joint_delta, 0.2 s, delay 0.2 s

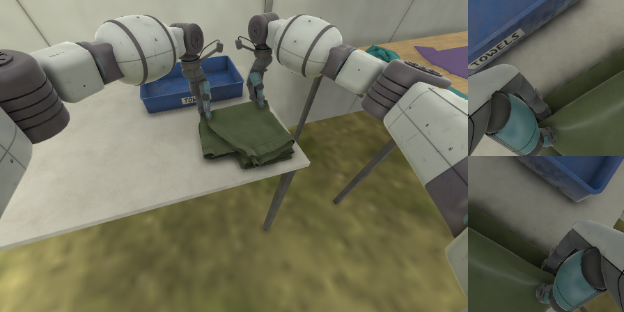R joints 104 38 -71 65 78 -102 24, 800 -310 71, -73 -1 -69, 69 1 -73, 4, tips 22 48 152, 30 72 154, 6 72 153. L joints 118 7 -97 55 99 -89 49, 795 -94 70, -73 -2 -68, -68 -2 73, 3, tips 24 -48 152, 30 -71 154, 5 -71 153. Torso joints 393. Base. Head -17 52. Camera 222 -22 536, 59 -18 -78, -29 -96 0

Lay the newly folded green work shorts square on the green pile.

R503480496460499495477496t502520493i499485494m500494497 L492487503463503494481497t501481493i500514495m501506497 B500500500
